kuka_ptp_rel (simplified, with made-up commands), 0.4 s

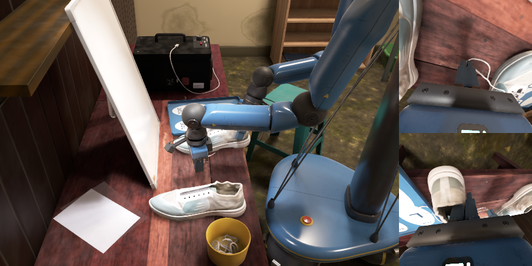R joints -39 -5 95 10 -64 3, 383 72 57, 24 38 -89, -58 79 19, 9. L joints 10 9 78 7 -91 -161, 477 258 38, -3 -12 -99, 49 -87 9, 2. Torso joints 497. Base. Camera 239 1090 825, 22 -77 -60, -96 -28 1

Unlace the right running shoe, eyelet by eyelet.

R: GRIP(0.0)
L: PTP_REL {A1 0.01, A2 -0.04, A3 0.06, A4 0.01, A5 0.00, A6 -0.02}
L: GRIP(7.7)
